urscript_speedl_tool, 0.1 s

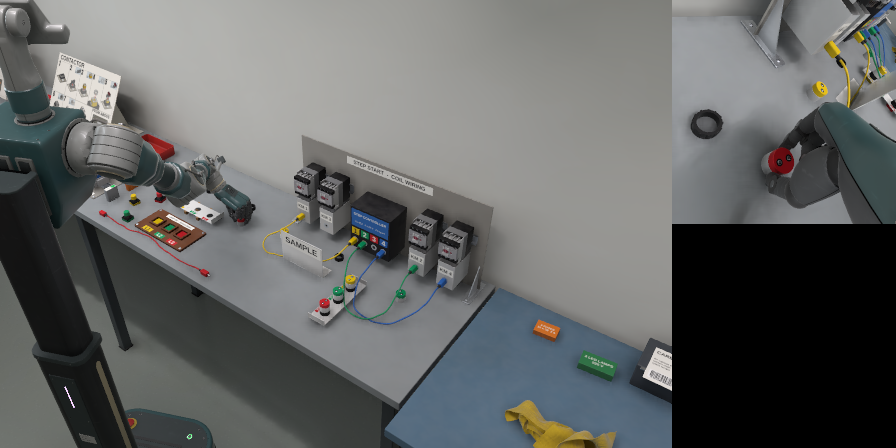R -339 1234 1652, 0 100 -1, 96 -1 -27, 14, tips 16 27 124, 15 66 125, 7 45 63, -10 43 56, -22 42 51. Base. Camera 1255, -1 61 80, 100 2 0

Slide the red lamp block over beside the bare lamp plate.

speedl(in_tool([-0.004, 0.000, -0.004, 0.00, 0.00, 0.00]), a=5)
rq_move(255)
set_thumb([0.000, 0.000, 0.000])
set_index([0.000, 0.000, 0.000])
set_middle([0.000, 0.000, 0.000])
set_ring([0.000, 0.000, 0.000])
set_little([0.000, 0.000, 0.000])
set_base([0.000, 0.000, 0.00])
